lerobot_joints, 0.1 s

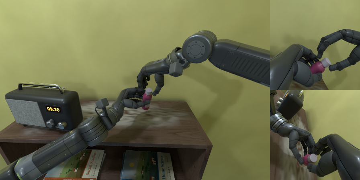R joints 118 32 -91 86 104 -52 -6, 551 -27 159, 29 10 -95, 46 86 23, 33, tips 15 22 125, 21 70 126, 4 71 125, -12 71 122, -28 73 109. L joints 61 34 -56 109 1 -29 131, 560 -17 123, 31 -95 -8, -90 -26 -36, 27, tips 15 -24 124, 22 -66 126, 5 -66 125, -12 -65 122, -28 -62 109. Torso joints 292. Camera 107 4 366, 90 4 -42, 4 -100 0
{"right_j1.pos": 118.2, "right_j2.pos": 31.7, "right_j3.pos": -91.2, "right_j4.pos": 86.4, "right_j5.pos": 104.1, "right_j6.pos": -52.5, "right_j7.pos": -5.8, "right_grip.pos": 34, "right_thumb_x.pos": 14.9, "right_thumb_y.pos": 22.5, "right_thumb_z.pos": 124.5, "right_index_x.pos": 21.3, "right_index_y.pos": 70.5, "right_index_z.pos": 125.5, "right_middle_x.pos": 4.3, "right_middle_y.pos": 70.7, "right_middle_z.pos": 125.1, "right_ring_x.pos": -12.4, "right_ring_y.pos": 71.3, "right_ring_z.pos": 121.8, "right_little_x.pos": -28.1, "right_little_y.pos": 72.8, "right_little_z.pos": 109.0, "left_j1.pos": 61.2, "left_j2.pos": 33.6, "left_j3.pos": -56.5, "left_j4.pos": 109.4, "left_j5.pos": 1.2, "left_j6.pos": -28.9, "left_j7.pos": 131.1, "left_grip.pos": 28, "left_thumb_x.pos": 14.7, "left_thumb_y.pos": -24.4, "left_thumb_z.pos": 124.1, "left_index_x.pos": 22.4, "left_index_y.pos": -65.8, "left_index_z.pos": 125.9, "left_middle_x.pos": 4.6, "left_middle_y.pos": -66.4, "left_middle_z.pos": 125.2, "left_ring_x.pos": -12.2, "left_ring_y.pos": -64.9, "left_ring_z.pos": 121.9, "left_little_x.pos": -27.7, "left_little_y.pos": -62.1, "left_little_z.pos": 108.9, "t1.pos": 292.0}

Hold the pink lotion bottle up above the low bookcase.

{"right_j1.pos": 112.5, "right_j2.pos": 29.0, "right_j3.pos": -82.5, "right_j4.pos": 77.9, "right_j5.pos": 113.0, "right_j6.pos": -62.2, "right_j7.pos": -31.7, "right_grip.pos": 35, "right_thumb_x.pos": 14.8, "right_thumb_y.pos": 22.6, "right_thumb_z.pos": 124.5, "right_index_x.pos": 21.2, "right_index_y.pos": 69.8, "right_index_z.pos": 125.4, "right_middle_x.pos": 4.3, "right_middle_y.pos": 70.8, "right_middle_z.pos": 125.1, "right_ring_x.pos": -12.4, "right_ring_y.pos": 71.0, "right_ring_z.pos": 121.7, "right_little_x.pos": -28.0, "right_little_y.pos": 73.0, "right_little_z.pos": 109.0, "left_j1.pos": 61.5, "left_j2.pos": 33.7, "left_j3.pos": -56.5, "left_j4.pos": 109.6, "left_j5.pos": 1.4, "left_j6.pos": -29.1, "left_j7.pos": 131.1, "left_grip.pos": 13, "left_thumb_x.pos": 16.7, "left_thumb_y.pos": -58.4, "left_thumb_z.pos": 112.1, "left_index_x.pos": 19.9, "left_index_y.pos": -45.1, "left_index_z.pos": 118.6, "left_middle_x.pos": 4.1, "left_middle_y.pos": -58.2, "left_middle_z.pos": 122.1, "left_ring_x.pos": -12.5, "left_ring_y.pos": -58.7, "left_ring_z.pos": 120.3, "left_little_x.pos": -27.7, "left_little_y.pos": -62.6, "left_little_z.pos": 108.9, "t1.pos": 290.5}
